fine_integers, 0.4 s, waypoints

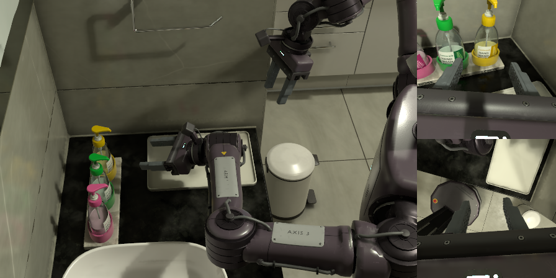R 390 -136 1141, 19 18 -97, 69 -72 0, 50. L 672 -15 940, 94 7 -34, 7 -100 -1, 72. Base. Camera 225 827 2014, 22 -64 -73, -94 -33 0
38953,-13601,114070,-28023,-11210,-3717,5024,67200,-1547,94040,-25285,-787,-17807,7228,0,0,0

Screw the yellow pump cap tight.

done
